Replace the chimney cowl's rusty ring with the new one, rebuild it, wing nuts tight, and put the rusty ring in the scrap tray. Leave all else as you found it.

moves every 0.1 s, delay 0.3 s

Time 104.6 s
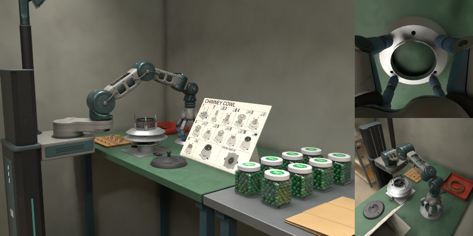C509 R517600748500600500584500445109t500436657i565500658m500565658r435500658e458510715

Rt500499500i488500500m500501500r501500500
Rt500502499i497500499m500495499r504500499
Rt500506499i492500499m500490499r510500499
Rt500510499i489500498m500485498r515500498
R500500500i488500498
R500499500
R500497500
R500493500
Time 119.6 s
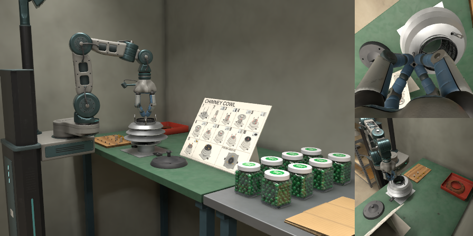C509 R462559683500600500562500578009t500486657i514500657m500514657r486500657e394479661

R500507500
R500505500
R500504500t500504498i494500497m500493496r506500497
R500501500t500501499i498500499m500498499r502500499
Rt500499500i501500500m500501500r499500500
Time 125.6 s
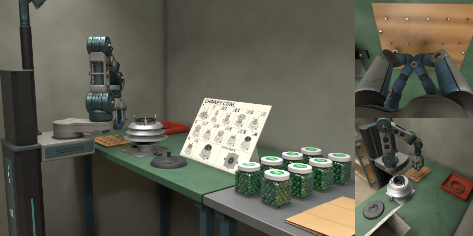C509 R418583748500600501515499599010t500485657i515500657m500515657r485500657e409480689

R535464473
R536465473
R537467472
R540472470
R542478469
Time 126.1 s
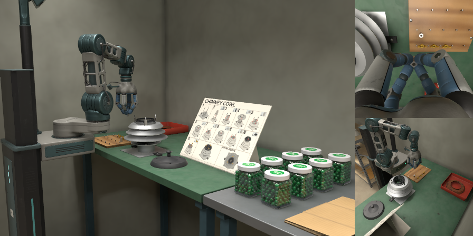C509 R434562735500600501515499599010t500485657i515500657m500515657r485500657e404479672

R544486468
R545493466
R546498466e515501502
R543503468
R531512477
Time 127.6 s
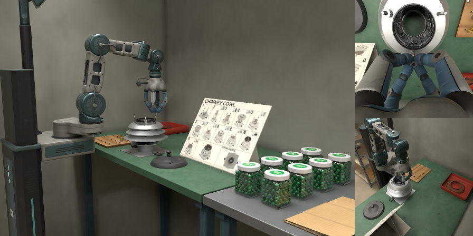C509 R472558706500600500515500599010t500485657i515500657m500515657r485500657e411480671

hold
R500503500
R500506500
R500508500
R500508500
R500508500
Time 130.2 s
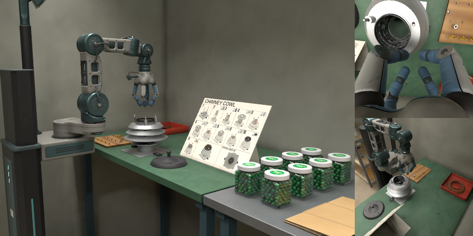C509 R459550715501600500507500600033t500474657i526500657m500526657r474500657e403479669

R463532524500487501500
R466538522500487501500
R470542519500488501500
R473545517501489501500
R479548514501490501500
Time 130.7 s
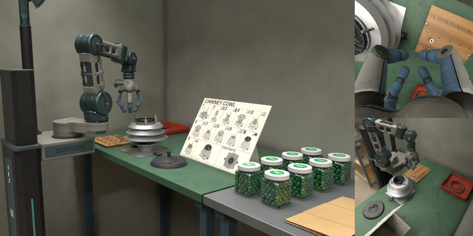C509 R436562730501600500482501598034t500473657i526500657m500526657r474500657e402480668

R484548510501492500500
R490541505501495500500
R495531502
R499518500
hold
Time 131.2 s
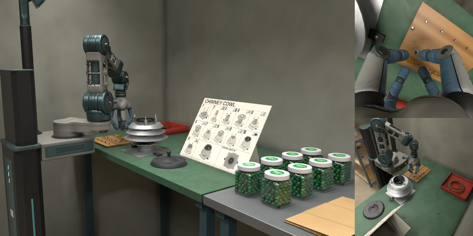C509 R424586738500600500465501594034t500473657i526500657m500526657r474500657e408479680

hold
hold
R500505501t500504500i496500500m500496500r504500500
R500510501m500495500r505500500
R500512501500499500500t500504500i496500500r504500500
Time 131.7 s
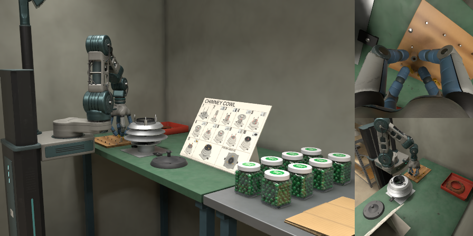C509 R423593738500600500464500593034t500473657i526500657m500526657r474500657e409479686

R500511500t500502499i496500498m500495498r505500498
R500508500500500500500t500499500i500500501m500499500r501500500
R500505500t500502499i496500498m500496498r505500498
Rt500503501i497500501m500497501r503500501e501502499
R500501500i496500501r503500501
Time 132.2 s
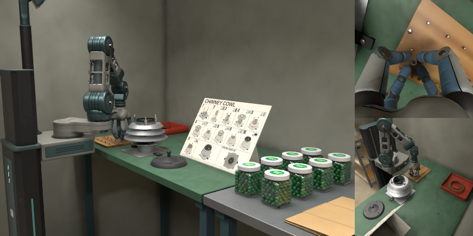C509 R423598738500600500463500593023t500478657i521500657m500520657r480500657e410480690

Rt500503501m500498501r503500501
Rt500505500i495500500m500496500r504500500
Rt500505500i494500500m500495500r505500500
Rt500505500i494500500m500495500r505500500
Rt500501500i498500500m500499500r501500500
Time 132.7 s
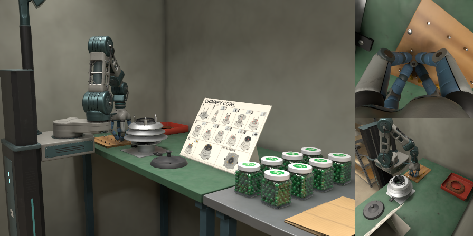C509 R423599738500600500463500593016t500482658i518500658m500517657r484500657e410481691

Rt500504497i494500496m500495497r506500496
R500499500t500507496i489500494m500491495r510500494
R500496500m500491495e496502493
R500491499t500506497
R500481498
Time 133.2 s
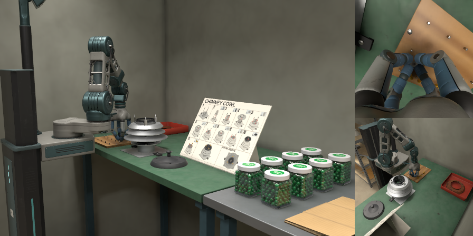C509 R423599738500600500463500593010t500485657i515500658m500514657r486500658e410481691

R502470500
R504458495
R507449488
R512448483
R515450479
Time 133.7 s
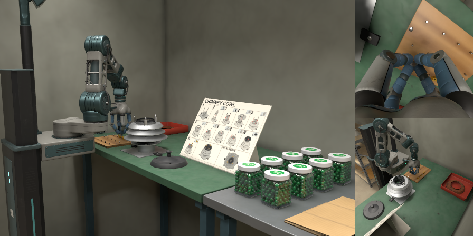C509 R424588738500600500463500593009t500485657i514500658m500514657r486500657e408480684

R518453474
R520456470
R523461466
R525468463
R528480459
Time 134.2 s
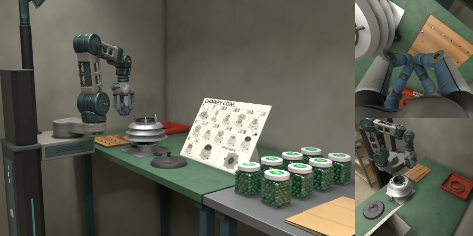C509 R431562727500600501463499593009t500485657i514500658m500514657r486500657e401479665

R528493458
R521507469
R512517483
R505517494
R501511498
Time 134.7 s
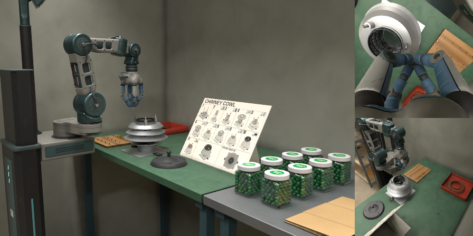C509 R445550706500600501464499593009t500485657i514500658m500514657r486500657e392480657

R500507499
R500505501
R500504501
R500504500
hold
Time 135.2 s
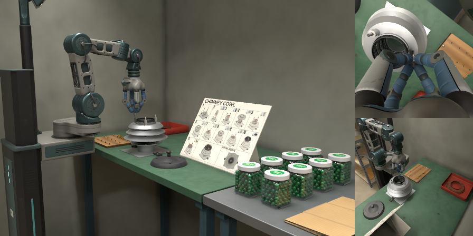C509 R447557704500600500464500593009t500485657i514500658m500514657r486500657e392480658

hold
hold
R500503500
R500506501
R500508501
R500508500
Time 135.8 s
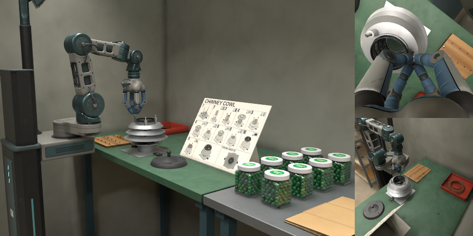C509 R447558704500600500463500593009t500485657i514500658m500514657r486500657e392480658

R500508500
R500507500
R500505500
R500504500t500504499i492500496m500494497r507500497
Rt500501500i497500499m500498499r502500499
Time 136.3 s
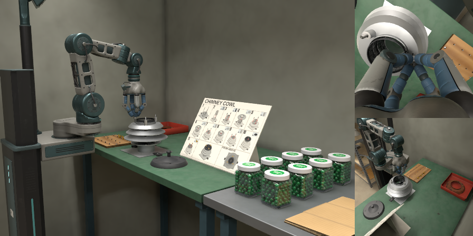C509 R447562704500600500463500593009t500485657i514500658m500514657r486500657e393480659

R500499500t500499500i501500500m500501500r499500500
Rt500497499i503500500m500503500r497500500
Rt500496500i504500500m500504500r496500500
Rt500497500
Ri503500500m500503500r497500500
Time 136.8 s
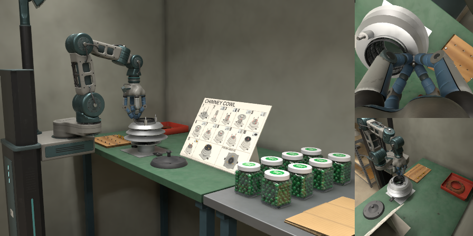C509 R447564704500600500463500593011t500484658i515500658m500515657r485500658e394480659

Ri502500499
R500492500
R500480500t500498500i502500500m500502500r498500500
R505471493500501500500t500489500i511500500m500511500r489500500
R512468483500503500500i510500500
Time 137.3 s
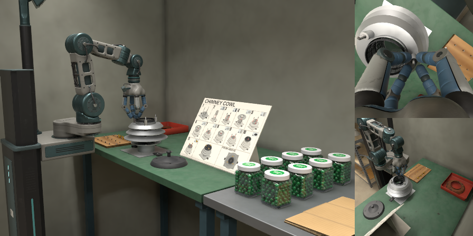C509 R447564704500600500463500593019t500481658i520500658m500519657r481500658e393480659

R520477470500505500500
R527491461500507500500
R530499455499509500500
R531501454499510500500e512499500
R531503454499510500500
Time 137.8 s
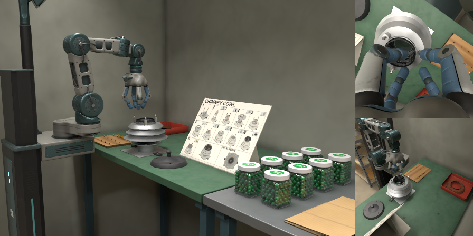C509 R451551697500600501467499594040t500470658i529500658m500529657r471500658e391480658

R531506454500510500500
R531511456500511499500
R530517457499511499500
R529522458499511499500
R528527460499511499500
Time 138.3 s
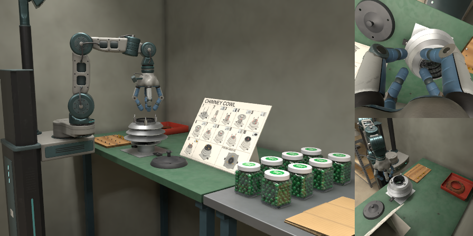C509 R467551673499600501484499599041t500470658i530500658m500530657r470500658e398480658

R526531461499511499500
R524534464499510499500
R521540470499508499500
R517545476499507499500
R511542485500505499500
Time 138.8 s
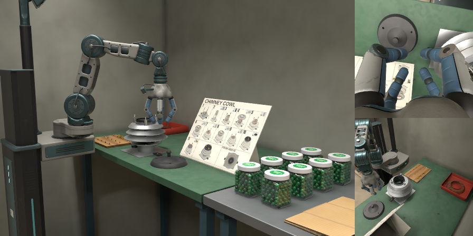C509 R482563651499600501504499600041t500470658i530500658m500530657r470500658e413483655

R505535493500503499500
R501522497
R500509499
hold
hold
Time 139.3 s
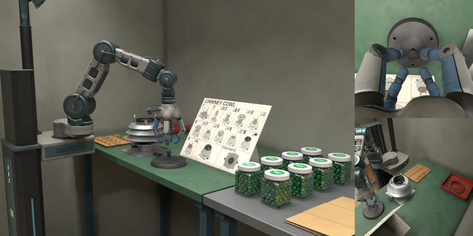C509 R490584640499600501515499599041t500470658i530500658m500530657r470500658e426489651

R500507501t500505500i495500500m500495500r505500500
R500514501e504505497
R500518501t500505500i495500500r505500500e505506497
R500519500t500504499i494500498m500495498r506500498e506506498
R500517501t500501500i499500500m500499500r501500500e506505499
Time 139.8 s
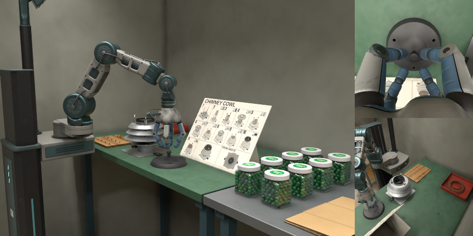C509 R490587640500600500515500599039t500471658i529500658m500529657r470500658e426490650

R500513500e505504499
R500507500e502502499
R500502500
hold
Rt500505500i495500500m500496500r505500500
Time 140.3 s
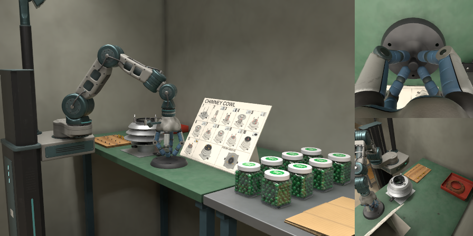C509 R490596640500600500515500599030t500476657i524500657m500525657r476500657e430493649

hold
R500501500t500505500i495500500m500495500r505500500
Rt500505500i495500500m500495500r505500500
R500500500t500505500i495500500m500495500r505500500
Rt500505500i495500500m500495500r505500500
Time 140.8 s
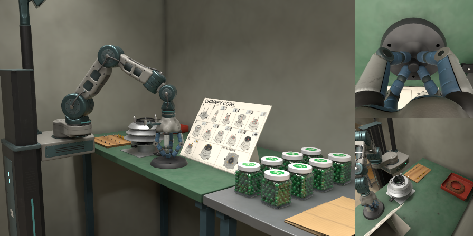C509 R490597640500600500515500599023t500480658i521500657m500522657r479500658e430493649

Ri495500500m500495500r505500500
Rt500500499i495500500m500495500r506500500
Rt500502499i498500499m500499500r502500499
Rt500508496i490500494m500492495r510500494
Rt500514493i482500489m500484490r518500489
Rt500516491i477500485m500478486r523500485
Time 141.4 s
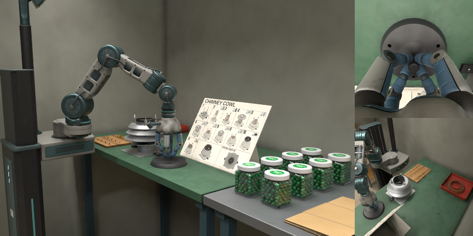C509 R490597640500600500515500599012t500484658i515500659m500515658r485500659e430493649

Rt500515492i478500486m500479487r522500486
Ri478500487
Rm500480488
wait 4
R500498500
hold
hold
hold
R500498500
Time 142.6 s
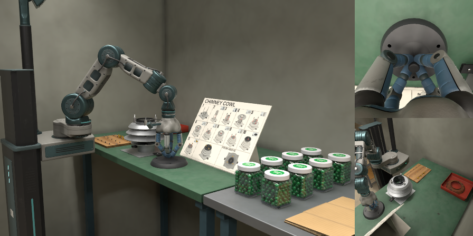C509 R490597640500600500515500599008t500487657i514500657m500514657r487500657e430493649

R500497500
R500494500
R499489500
R499478500
R499466501
R498455505
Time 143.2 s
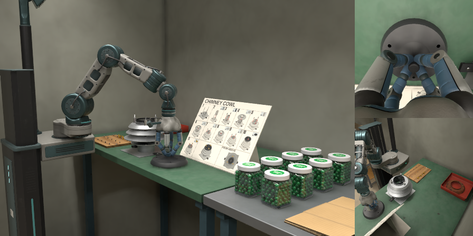C509 R490595640500600500515500599008t500487657i514500657m500514657r487500657e430493649

R496448510
R492446516
R489448521
R486451527
R484455532500500501500
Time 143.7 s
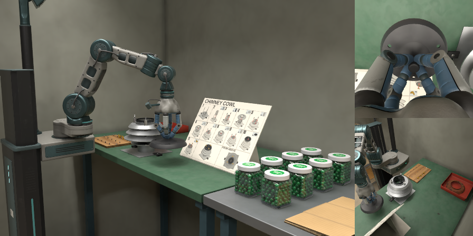C509 R489574643501600500515500599008t500487657i514500657m500514657r487500657e422487652

R480461538
R478468543
R476479547e479496507
R474488550
R473495551
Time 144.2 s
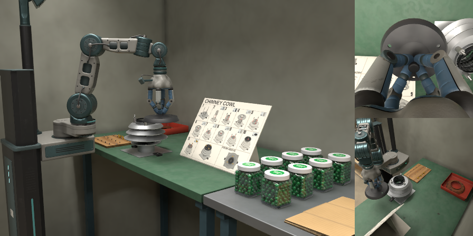C509 R480550659501600500515500599008t500487657i514500657m500514657r487500657e409481658

R474499552
R474502552
R475505548
R483514533
R492521517
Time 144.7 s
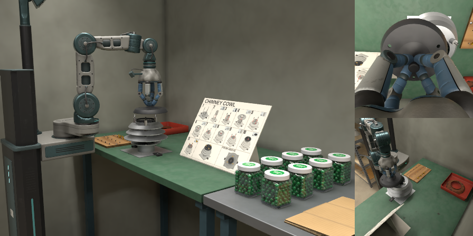C509 R466546686501600500515500599008t500487657i514500657m500514657r487500657e399479662

R497516505
hold
hold
hold
Rt500513493i478499486r522499486
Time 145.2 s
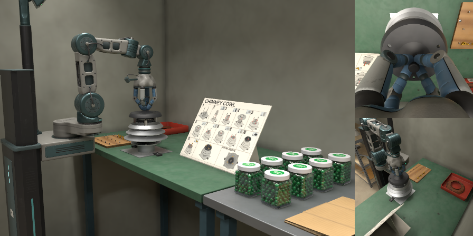C509 R460553697500600500515500599008t500487657i514500657m500514657r487500657e398479663

hold
R500500501
hold
hold
hold
R500501500500499500500
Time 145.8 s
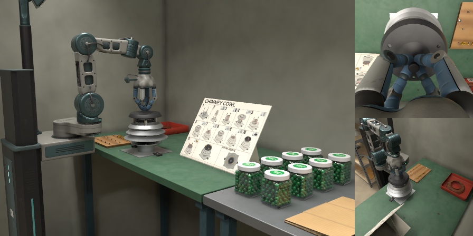C509 R460553698500600500515500599008t500487657i514500657m500514657r487500657e398479663

R500503500
R500505500
R500505500
R500505500
R500505500
R500504500
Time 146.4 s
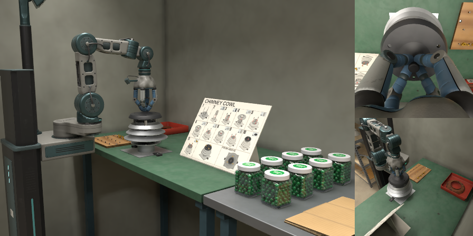C509 R460555698500600500514500599008t500487657i513500657m500514657r487500657e398479663

R500503500
hold
hold
hold
R499501500
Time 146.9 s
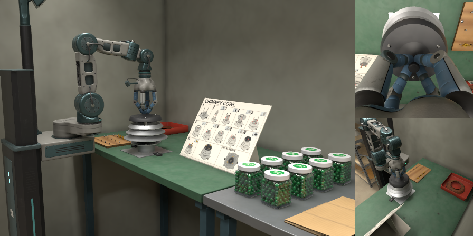C509 R460558698500600500514500599008t500487657i513500657m500514657r487500657e398479663

R499504500
R500504500i478499486r522499486
R500503500t500510495i483499490m500484491r517499490
Rt500503498i494500497m500495497r506500497
R500499500t500499500i501500500m500501500r499500500
Rt500497500i503500500m500503500r497500500
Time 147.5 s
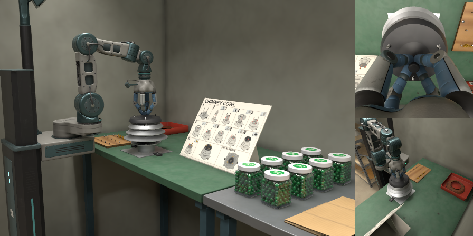C509 R460559698500600500514500599008t500487657i513500657m500514657r487500657e399479663

Rt500495500i505500500m500505500r495500500
Rt500484500i516500500m500516500r483500500
Rt500486500i514500500m500514500r486500500
Rt500491500
R500494500m500503500
R499484500i501500500
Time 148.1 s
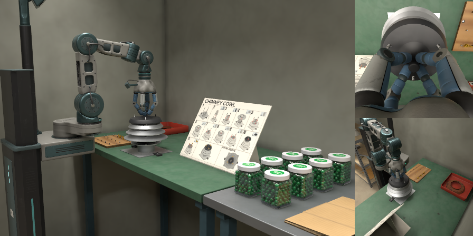C509 R460559698500600500514500599024t500478657i521500658m500521657r479500658e399479664

R494479509t500504500i495500500m500496500r505500500
R486480524i495500500
R479487536t500504500m500496500
R475495542t500503499i495500498m500495499r505500498
R474503543t500501500i499500500m500499500r501500500
